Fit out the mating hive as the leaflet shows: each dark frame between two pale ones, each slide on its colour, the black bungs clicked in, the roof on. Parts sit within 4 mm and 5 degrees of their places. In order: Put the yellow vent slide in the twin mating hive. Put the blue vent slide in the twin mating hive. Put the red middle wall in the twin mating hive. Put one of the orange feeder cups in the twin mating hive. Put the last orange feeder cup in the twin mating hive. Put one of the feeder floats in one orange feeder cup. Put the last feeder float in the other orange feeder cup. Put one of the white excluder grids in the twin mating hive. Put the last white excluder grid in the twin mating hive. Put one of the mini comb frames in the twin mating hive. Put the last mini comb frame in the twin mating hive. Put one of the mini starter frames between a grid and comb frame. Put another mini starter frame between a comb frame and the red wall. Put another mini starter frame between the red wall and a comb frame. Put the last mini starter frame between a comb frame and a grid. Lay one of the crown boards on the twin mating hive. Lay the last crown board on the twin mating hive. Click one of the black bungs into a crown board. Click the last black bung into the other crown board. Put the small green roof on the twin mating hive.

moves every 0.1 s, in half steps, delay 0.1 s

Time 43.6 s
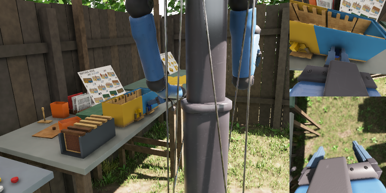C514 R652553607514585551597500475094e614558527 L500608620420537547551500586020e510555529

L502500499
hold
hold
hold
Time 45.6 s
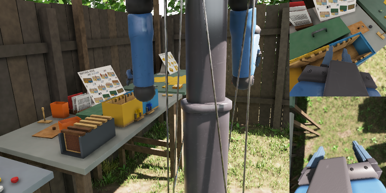C514 R652553607514585551597500475094e614558527 L469573620471566569592500539032e495560504

L433502501486526496500
L450502500490520498500
L474502501494510500500
hold
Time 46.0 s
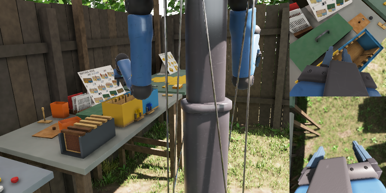C514 R652553607514585551597500475094e614558527 L455574621485573567598500521032e492560512

L502498499
L502498499500500500500
hold
hold
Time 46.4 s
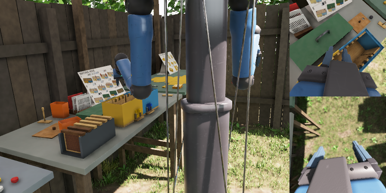C514 R652553606514585551597500475094e614558527 L455574621485573567598500521032e492560513

B503503500
B509508500
B517513500
B523518500
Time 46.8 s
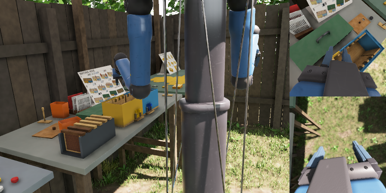C514 R651553608513585552597500475094e612558528 L454573622485573567598500521032e490560514

B528522500
B531525500
B534527501
B535528501
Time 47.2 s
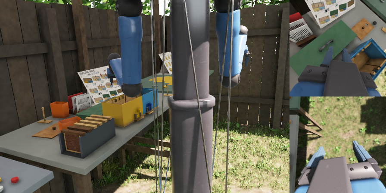C514 R639553621514585551597500475094e602558539 L442574636485573567598500521032e480560525

B534528500
B532526500
B530524500
B527521500
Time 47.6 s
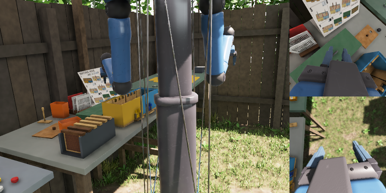C514 R626553636514585551597500475094e589558554 L429574650485573567598500521032e467560540

B522518500
B516513500
B509507500
hold
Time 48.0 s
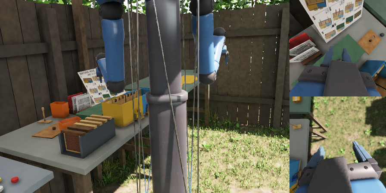C514 R618553644514585551597499475094e580558563 L421574659486573567598500521032e458560549

hold
hold
hold
hold
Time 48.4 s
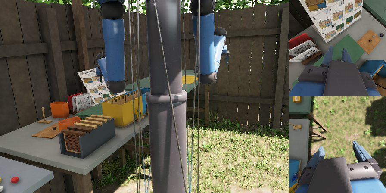C514 R619553643513585551597500475094e580558564 L422573657485573567598500521032e458560550

hold
hold
hold
hold
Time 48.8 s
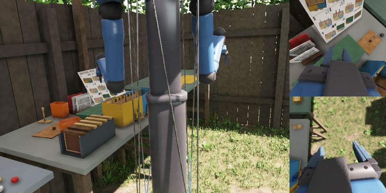C514 R618553644514585551597500475094e580558564 L421574658485573567598500521032e458560550

hold
L492500499496508498500
L479504500490518498500
L457506499486524499500
